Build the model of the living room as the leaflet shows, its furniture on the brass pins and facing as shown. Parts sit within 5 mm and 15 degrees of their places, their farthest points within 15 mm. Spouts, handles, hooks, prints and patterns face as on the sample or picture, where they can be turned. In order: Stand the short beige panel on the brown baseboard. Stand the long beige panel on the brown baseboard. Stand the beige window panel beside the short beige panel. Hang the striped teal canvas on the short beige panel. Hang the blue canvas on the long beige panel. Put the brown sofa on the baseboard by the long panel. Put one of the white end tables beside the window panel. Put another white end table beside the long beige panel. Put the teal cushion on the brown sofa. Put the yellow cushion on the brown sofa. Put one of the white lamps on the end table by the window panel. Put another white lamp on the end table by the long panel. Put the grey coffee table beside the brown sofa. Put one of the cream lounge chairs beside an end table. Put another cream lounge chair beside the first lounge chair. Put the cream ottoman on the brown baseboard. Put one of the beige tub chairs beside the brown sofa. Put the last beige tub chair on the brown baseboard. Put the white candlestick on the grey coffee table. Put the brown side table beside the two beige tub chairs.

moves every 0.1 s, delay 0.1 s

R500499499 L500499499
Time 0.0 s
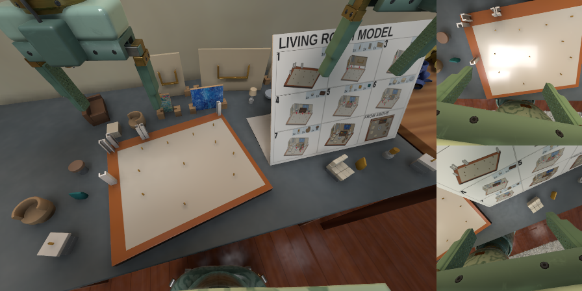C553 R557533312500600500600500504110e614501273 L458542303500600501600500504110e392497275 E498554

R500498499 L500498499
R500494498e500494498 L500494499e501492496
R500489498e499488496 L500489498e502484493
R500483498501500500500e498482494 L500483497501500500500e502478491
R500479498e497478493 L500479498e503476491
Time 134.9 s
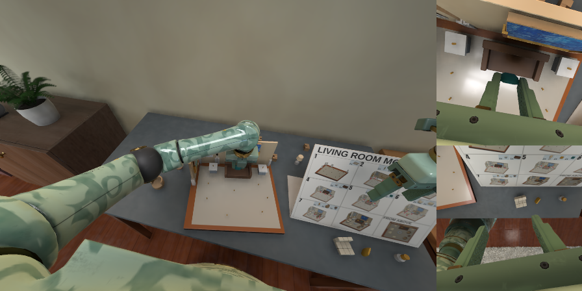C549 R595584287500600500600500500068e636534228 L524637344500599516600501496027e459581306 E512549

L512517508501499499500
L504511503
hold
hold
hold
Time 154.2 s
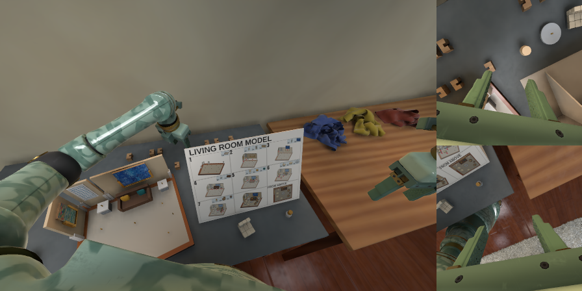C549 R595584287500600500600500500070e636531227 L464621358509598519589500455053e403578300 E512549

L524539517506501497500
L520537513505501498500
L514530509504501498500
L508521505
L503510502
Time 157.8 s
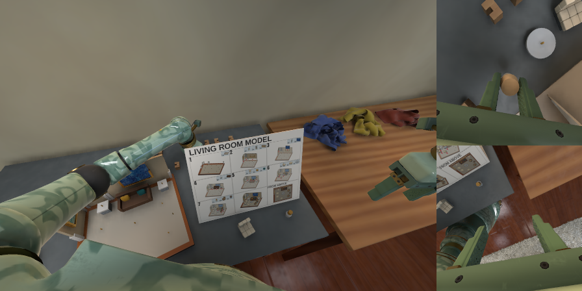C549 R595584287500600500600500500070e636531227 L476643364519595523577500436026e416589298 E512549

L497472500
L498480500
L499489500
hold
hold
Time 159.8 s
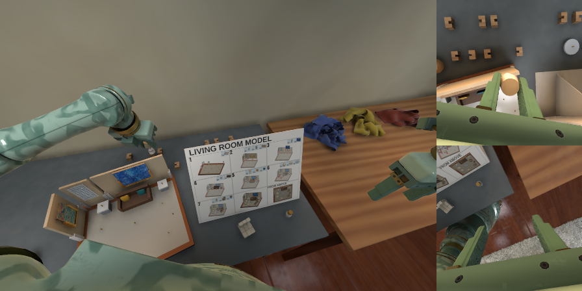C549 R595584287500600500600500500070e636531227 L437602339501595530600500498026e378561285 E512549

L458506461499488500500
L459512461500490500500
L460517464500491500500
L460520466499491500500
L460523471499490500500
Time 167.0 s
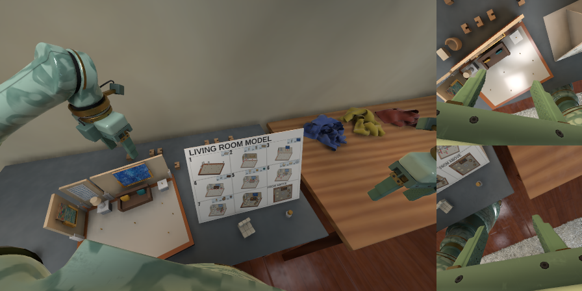C549 R595584287500600500600500500070e636531227 L433584320500600500592500460070e375554284 E512549

hold
B500500502
B500500509
B500500520
B500500532
B500500542
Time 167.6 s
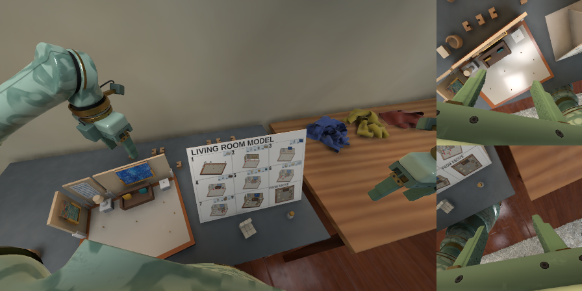C549 R595584287500600500600500500070e635531229 L433584320500600500592500460070e374554283 E512549

B500500551
B501500560
B501500568
B500501574
B500501578
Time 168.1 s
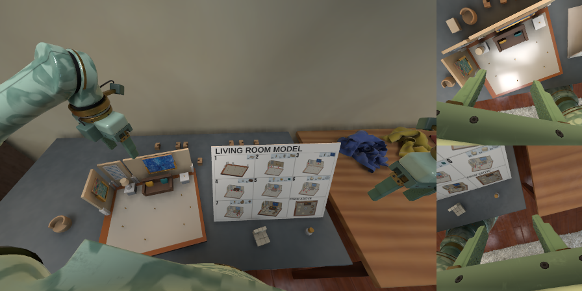C549 R595584287500600500600500500070e636531227 L433584320500600500592500460070e375554284 E512549

B500500582
B501500582
B501500583
B501501582
B500501580
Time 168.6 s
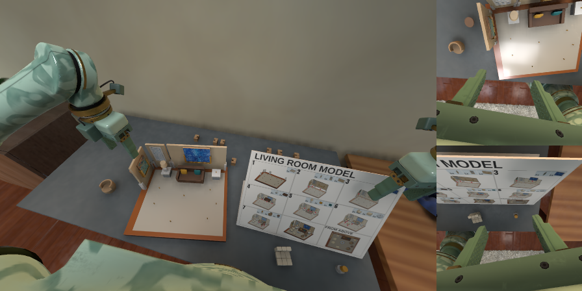C549 R595584287500600500600500500070e636531227 L433584320500600500592500460070e375554284 E512549

B500500575
B500500568
B500500561
B500500553
B500500544
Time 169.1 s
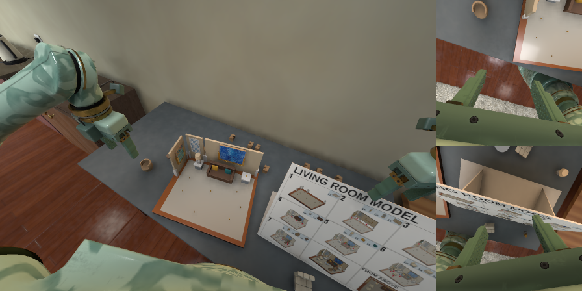C549 R595584287500600500600500500070e636531230 L433584320500600500592500460070e374554282 E512549

B501500534
B500500523
B500500512
hold
hold
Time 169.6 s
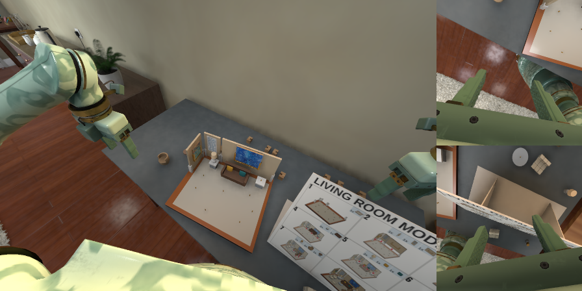C549 R595584287500600500600500500070e636531227 L433584320500600500592500460070e375554284 E512549

hold
hold
hold
hold
Re499496500
Re499489498
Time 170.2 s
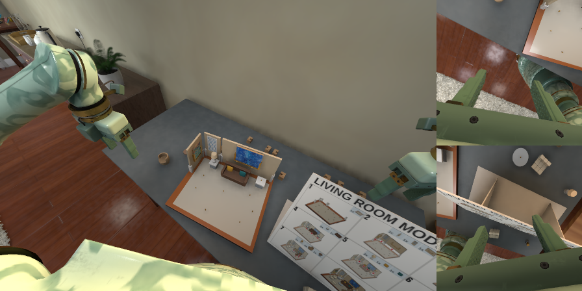C549 R595584287500600500600500500070e636531227 L433584320500600500592500460070e375554284 E512549

Re498487500
Re498485499
Re498486499
Re497485500
Re497483499
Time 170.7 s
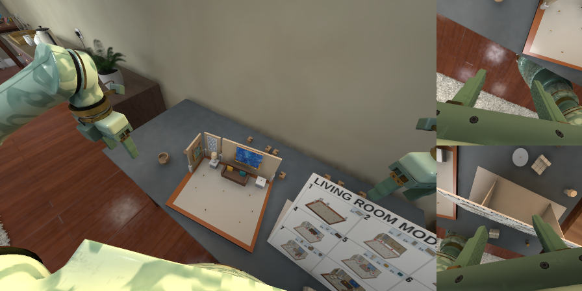C549 R595584287500600500600500500070e635525227 L433584320500600500592500460070e375554284 E512549

Re496482500
hold
hold
hold
R510501501501494500500
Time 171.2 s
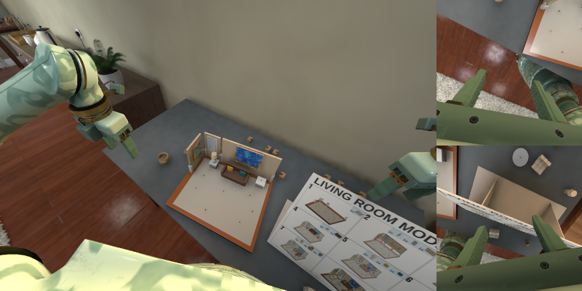C549 R595584287500600500600500500070e634519227 L433585320500600500592500460070e375554284 E512549

R521503504502487500500
R534506507503480501500e507530483
R543508509504475501497e506533482
R551510509505471502500e505530481
R553510510505468502497e503519485
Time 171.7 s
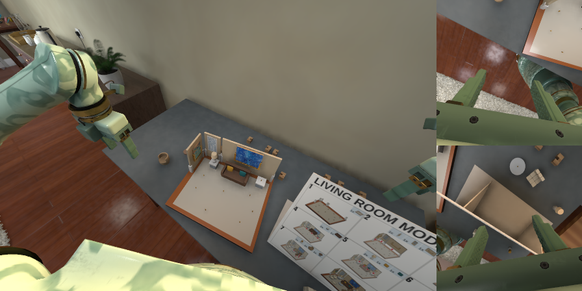C549 R607586290498600504597501526067e636529221 L433584320500600500592500460070e375554284 E512549

R552513507505466502500
R550518505505465503493
R544526498505465504500
R539533490504465504496
R532539482504465505500
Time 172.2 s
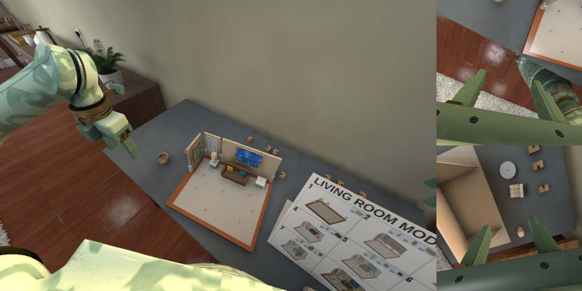C549 R635596292486599509560501580053e636536215 L433584320500600500592500460070e375554284 E512549

R526541477503465505500
R523541472502467505500
R522541470501468505500
R520543472501471505500
R517545476500476504500e499510517
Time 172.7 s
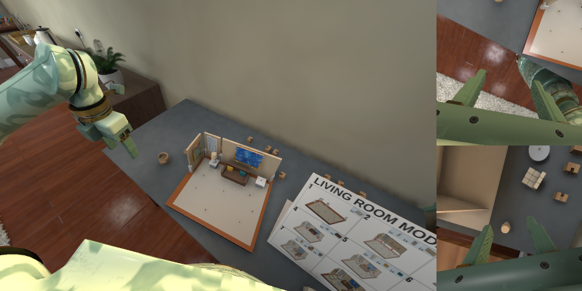C549 R648618280474597501505500600053e636539218 L433584320500600500592500460070e375554284 E512549

R512546482500483502500e499513519
R507544488500489501500e498515519
R504534494501494500500e499514518
R502524498e498511511
R500512500500499500500
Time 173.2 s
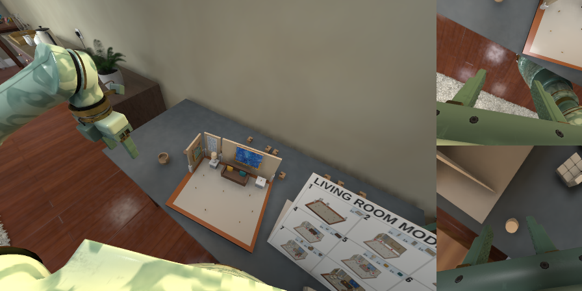C549 R653638273471595494482500598053e636545226 L433584320500600500592500460070e375554284 E512549

hold
hold
hold
hold
R504506500
R507513500
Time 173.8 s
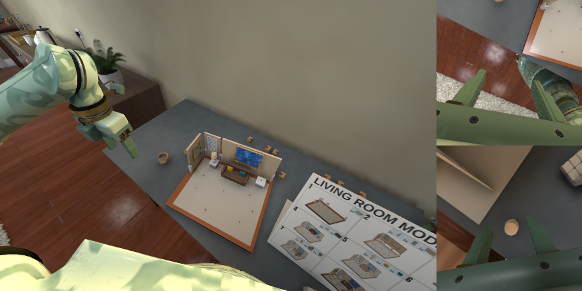C549 R653642273471595494481500598053e635547228 L433584320500600500592500460070e375554284 E512549

R506519500
R503522500
R500520499
R500516499
R500509500
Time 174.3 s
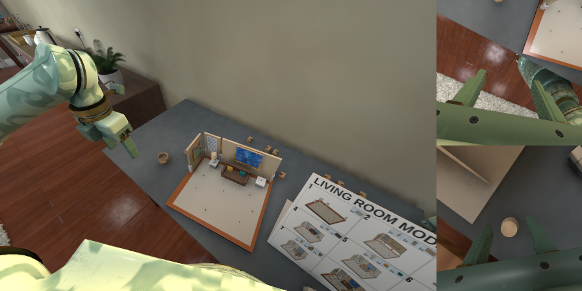C549 R655651273471595494481500598053e634553234 L433584320500600500592500460070e375554284 E512549

hold
R500500500
R500500500500500499468
hold
hold
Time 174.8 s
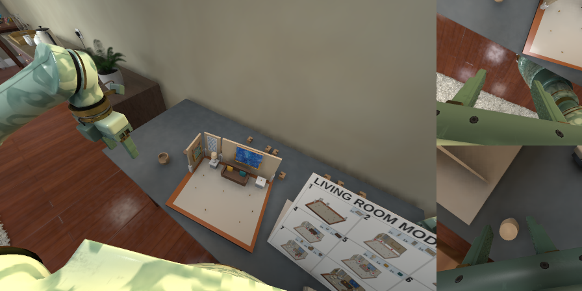C549 R655654273471596494481500598044e633555235 L433584320500600500592500460070e375554284 E512549

hold
hold
R500499499500500500493
R500499499500500500504
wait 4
R497491502500502500500
R493481505501505500500
R483473511501513500500
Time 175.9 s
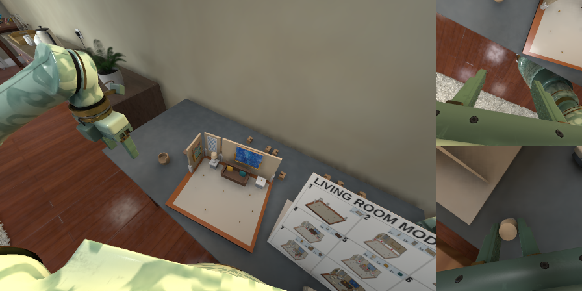C549 R654651273472596495483500599026e634552232 L433584320500600500592500460070e375554284 E512549

R473470518500520500500
R465468524500525500500
R462467527500528501500
R461467528500529501500
R462467528500529500500
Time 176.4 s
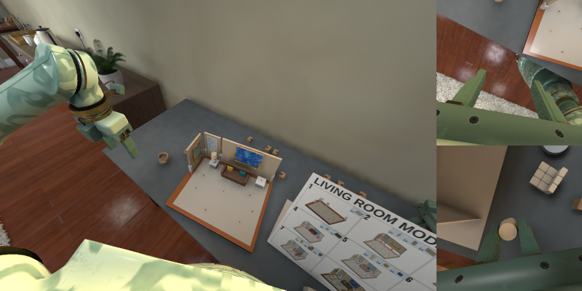C549 R641637283472596505518500598026e636544223 L433585320500600500592500460070e375554284 E512549

R461468528500529500500
R461469528501530500500
R461470528501529500500
R460470527500528500500
R459472528500526501500
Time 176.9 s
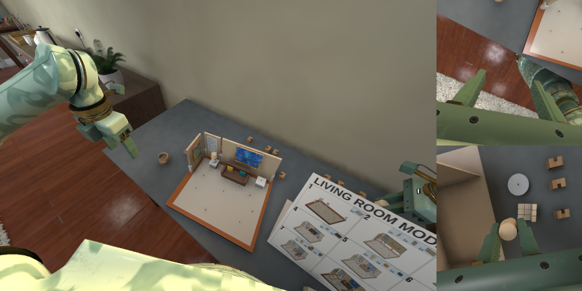C549 R621620298478596519565499576026e636541219 L433585320500600500592500460070e375554284 E512549

R458474528501525501500
R456477528501523500500
R454482527500520500500e494488541
R451489526500517500500
R450495525500515500500
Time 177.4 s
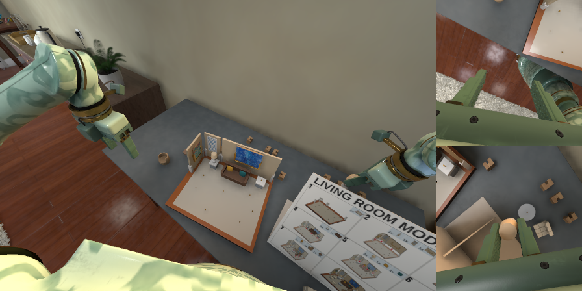C549 R595607313488596527591500541026e634535239 L433584320500600500592500460070e375554285 E512549

R449500523501517500500
R448502521501521500500
R448504519501525500500
R448507519501527501500
R450511518501528501500
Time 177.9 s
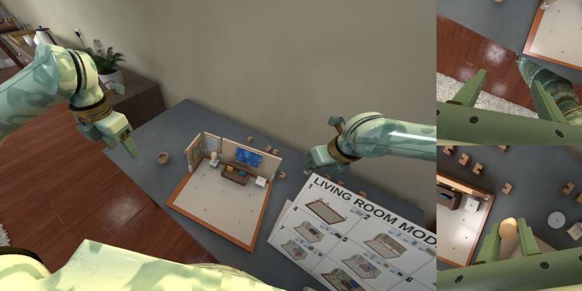C549 R568608324499596529600499505026e620533267 L433584320500600500592501460070e375554284 E512549

R452517517501529500500
R457527514502526500500e450508544
R464536511502521500500
R476542507501515501500
R486543504500509501500
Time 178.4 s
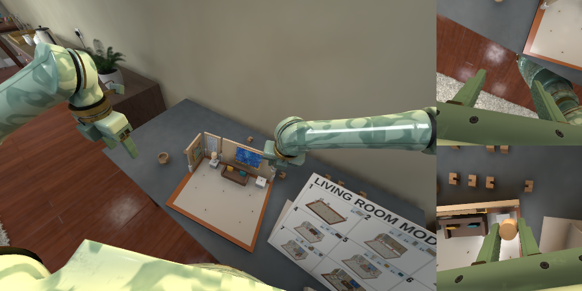C549 R548619331511595528594499465026e600536286 L433584320500600500592500460070e375554284 E512549

R494536502501505501500
R498525500
R500513499
hold
hold
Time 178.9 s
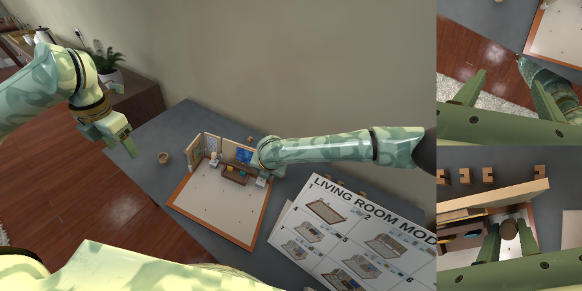C549 R543635332513595527590500456026e593547289 L433584320500600500592500460070e375554284 E512549

hold
hold
R500502499499500501500
R500504498499500502500
R500506498499500502500
R500506498499500502500
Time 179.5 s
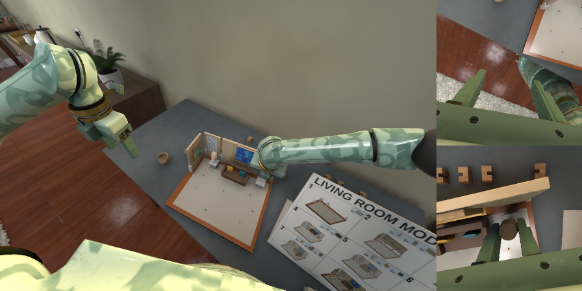C549 R543636332512596526590501456026e593548289 L433584320500600500592500460070e375554284 E512549

R500506498
R500505499500500501500
R501506500
R501506500
R501507500
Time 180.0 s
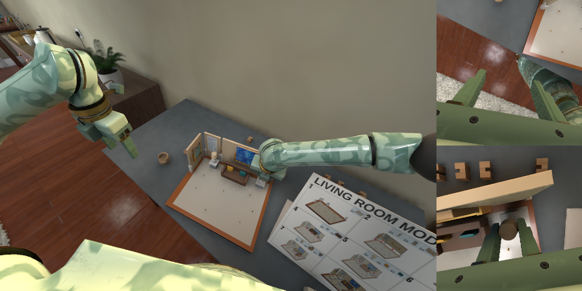C549 R543639332509596525590503456026e594551288 L433584320500600500592500460070e375554284 E512549

R501508500
R501508501
R501510501
R502512501
hold
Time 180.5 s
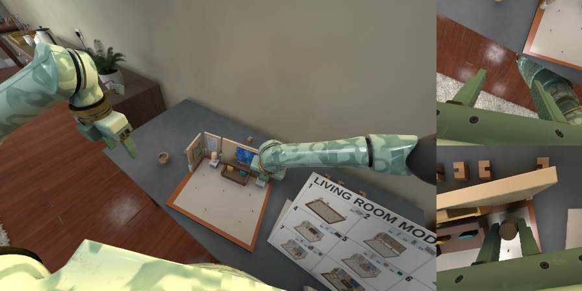C548 R543640333510596526590503456026e593551289 L433584320500600501592500460070e375554285 E512549

R501501500
hold
hold
hold
hold
